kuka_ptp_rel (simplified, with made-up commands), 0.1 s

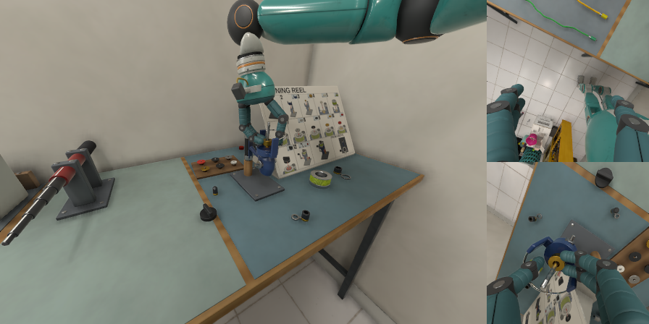R joints 64 77 -53 100 92 -99 19, 410 -373 147, -17 -7 -98, 93 32 -18, 26, tips 0 -45 146, 12 -3 139, -12 -1 140. L joints 58 99 -17 125 -62 108 -33, 291 342 337, 1 0 -100, 10 -100 0, 126, tips 0 75 145, 12 -74 147, -12 -74 147. Torso joints 486. Base. Head -46 26. Camera 173 -66 272, 63 -65 -43, -72 -70 0

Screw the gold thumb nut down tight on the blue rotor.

R: GRIP(21.4)
R: SET_index({index_x 0.0, index_y 1.3, index_z 0.4})
